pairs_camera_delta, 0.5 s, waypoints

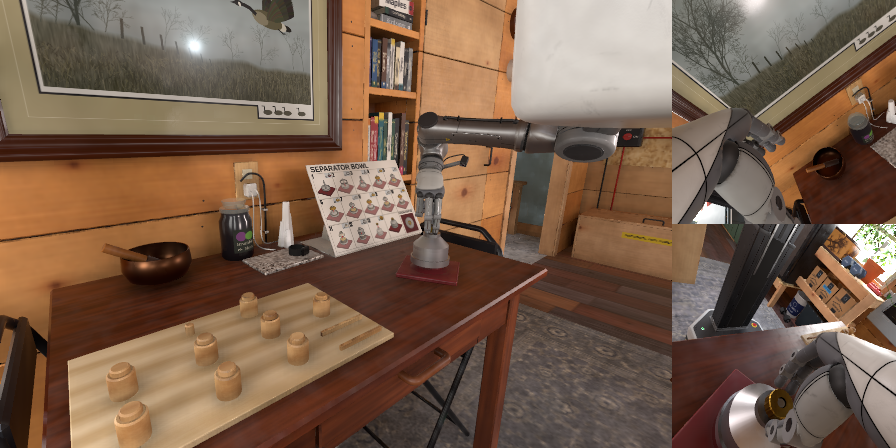R 250 5 863, 0 97 25, -31 24 -92, 38, tips 14 24 134, 26 78 136, 7 77 135, -11 43 71. L -287 -387 482, 0 97 25, 62 20 -76, 104, tips 9 10 133, 25 -112 135, 7 -113 135, -11 -113 131. Camera 351, 0 -97 -25

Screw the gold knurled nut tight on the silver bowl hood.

R: position x=+0 y=+0 z=+0 rotation rx=+0.0 ry=+0.1 rz=-0.1 grip=-24 thumb thumb_x=+1 thumb_y=+5 thumb_z=+0 index index_x=+0 index_y=-10 index_z=+0 middle middle_x=+0 middle_y=-8 middle_z=+1 ring ring_x=+0 ring_y=+0 ring_z=+0 | L: position x=-1 y=+1 z=+1 rotation rx=+0.0 ry=+0.0 rz=+0.0
